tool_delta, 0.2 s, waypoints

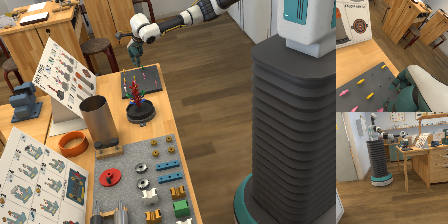R -271 716 1345, 0 98 -19, -52 16 84, 13, tips 15 27 125, 15 66 126, 7 43 74, -10 40 66, -21 39 59. Base. Camera 1657, -10 60 79, 99 16 0

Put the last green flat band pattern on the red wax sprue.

R472530500488495527501t500500500i500500500m500500499r500500500l500500500 B500500500
